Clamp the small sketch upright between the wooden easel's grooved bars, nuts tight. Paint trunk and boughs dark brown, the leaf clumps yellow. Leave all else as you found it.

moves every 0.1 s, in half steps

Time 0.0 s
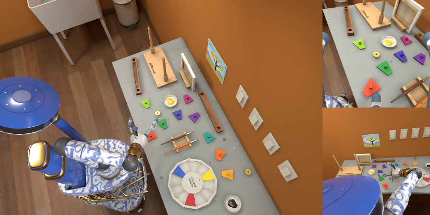C565 R454813367518544588587535465142t500418647i571541647m429541647e365782333

hold
R500498500
R500490500e500492500
R500482500e500480500
R500474500e500472500
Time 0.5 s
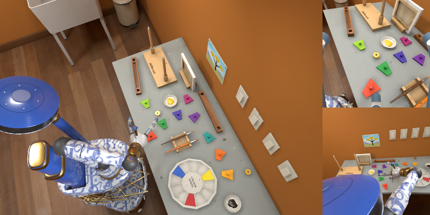C565 R454811367518544588587535465142t500418647i571541647m429541647e365780333

R500466500e500464500
R500458500e500460500
R500452500e500458500
R500448500e500458500
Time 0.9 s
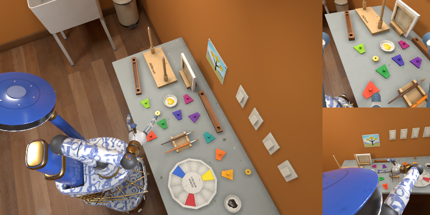C565 R454802367518544588587535465142t500418647i571541647m429541647e365772333

R500450500e500458500
R500458500e500458500
R500460500e500458500
R501458498e500458500
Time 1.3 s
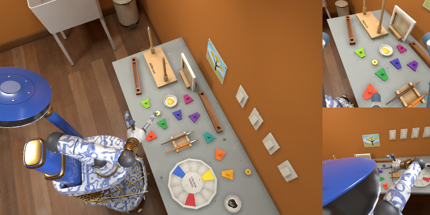C565 R454792367518544588587535465142t500418647i571541647m429541647e365762333

R501458498e500460500
R500460500e500460500
R500462500e500460500
R500460500e500460500
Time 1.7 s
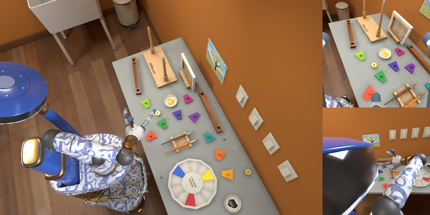C565 R454783367518544588587535465142t500418647i571541647m429541647e365753333

R500460500e500460500
R500460500e500460500
R500462500e500460500
R500460500e500460500
